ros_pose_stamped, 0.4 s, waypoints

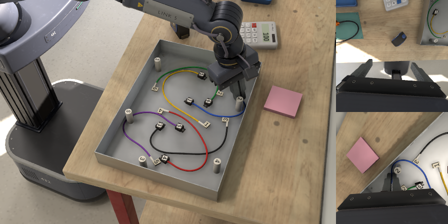R 732 -89 20, 22 3 -98, -59 -80 -16, 3. L 431 124 174, 0 0 -100, 0 -100 0, 110. Camera 871 -722 784, -29 54 -79, 91 41 -5
right_pose: {position: {x: 0.7318, y: -0.0887, z: 0.0201}, orientation: {x: -0.942, y: 0.316, z: -0.098, w: 0.050}}
right_gripper: {position: 0.0030}
left_pose: {position: {x: 0.4314, y: 0.1238, z: 0.1743}, orientation: {x: -1.000, y: 0.000, z: 0.001, w: 0.000}}
left_gripper: {position: 0.1100}

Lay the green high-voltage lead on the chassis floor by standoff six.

right_pose: {position: {x: 0.7314, y: -0.0893, z: 0.0202}, orientation: {x: -0.942, y: 0.316, z: -0.098, w: 0.049}}
right_gripper: {position: 0.0180}
left_pose: {position: {x: 0.4312, y: 0.1239, z: 0.1744}, orientation: {x: -1.000, y: 0.000, z: 0.000, w: 0.000}}
